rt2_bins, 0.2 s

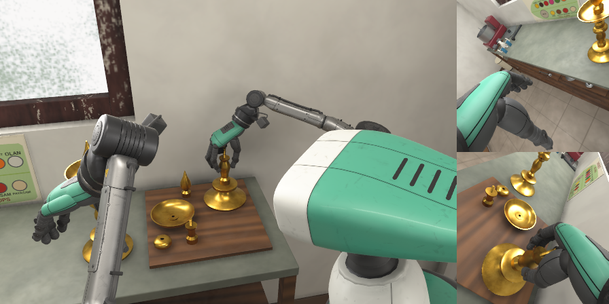R 525 -465 918, -1 -1 -100, 79 61 -2, 32, tips 15 24 124, 24 70 125, 6 71 126, -9 40 65, -21 39 59. L 520 133 1138, 0 0 -100, -100 0 0, 96, tips 15 12 123, 21 -106 124, 4 -106 125, -13 -107 122, -28 -104 102. Base. Camera 143 514 1568, 31 -81 -50, -94 -35 -1

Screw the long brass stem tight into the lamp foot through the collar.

0 128 128 128 129 128 131 213 128 128 128 127 130 128 128 130 128 128 128 128 128 128 128 128 128 128 128 128 128 0 128 128 128 128 128 128 128 128 128 128 128 128 128 128 128 128 128 128
